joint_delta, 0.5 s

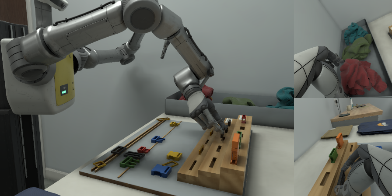R joints 110 35 -124 82 -99 89 15, 701 -246 87, 65 -29 -71, -43 -90 -2, 23, tips 14 22 134, 17 74 135, 7 48 67, -12 46 61. L joints 61 73 -22 124 75 -100 56, 591 326 294, 0 0 -100, -100 0 0, 104, tips 9 10 133, 25 -112 135, 6 -113 135, -11 -113 131. Torso joints 591. Base. Camera 490 -987 329, -3 98 -19, 100 3 0

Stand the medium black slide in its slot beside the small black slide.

R481492502483500493507485t501513497i502487497m500500500r500500500
